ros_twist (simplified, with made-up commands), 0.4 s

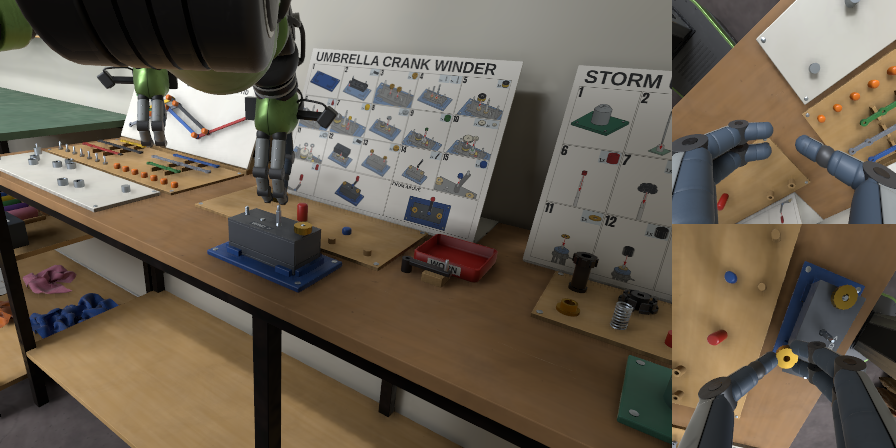R 445 24 93, 1 0 -100, -91 -41 -1, 12, tips 0 -15 144, 12 15 147, -12 15 146. L 460 327 109, -1 0 -100, 70 72 -1, 22, tips 0 20 130, 12 -19 131, -12 -19 130. Base. Camera -50 -405 302, 78 51 -37, 56 -83 5

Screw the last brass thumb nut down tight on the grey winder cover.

right_twist: {linear: {x: -0.075, y: 0.063, z: 0.007}, angular: {x: 0.00, y: 0.01, z: 0.14}}
right_gripper: {position: 0.000}
right_thumb: {thumb_x: 0.000, thumb_y: 0.000, thumb_z: 0.000}
right_index: {index_x: 0.000, index_y: 0.000, index_z: 0.000}
right_middle: {middle_x: 0.000, middle_y: 0.000, middle_z: 0.000}
left_twist: {linear: {x: 0.000, y: 0.000, z: 0.000}, angular: {x: 0.00, y: 0.00, z: 0.00}}
left_gripper: {position: 0.022}
left_thumb: {thumb_x: 0.000, thumb_y: 0.000, thumb_z: 0.000}
left_index: {index_x: 0.000, index_y: 0.000, index_z: 0.000}
left_middle: {middle_x: 0.000, middle_y: 0.000, middle_z: 0.000}
cmd_vel: {linear: {x: 0.000, y: 0.000}, angular: {z: 0.000}}
